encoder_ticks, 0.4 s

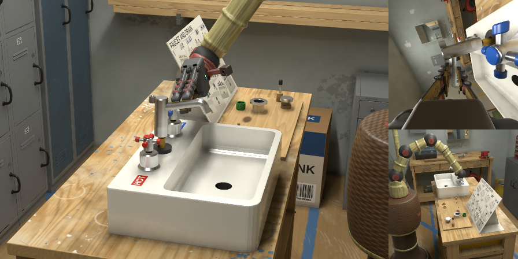R joints -27 29 30 88 87 86 -44, 430 512 1098, -46 88 -10, -16 -19 -97, 18. Torso joints 246. Base. Camera -469 1630 1606, 57 -73 -37, -79 -62 2
1744,2379,2390,3044,3033,3023,1548,18,246,0,0,2048

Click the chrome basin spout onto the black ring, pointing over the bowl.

1744,2391,2394,3036,3034,3026,1536,0,246,0,0,2048
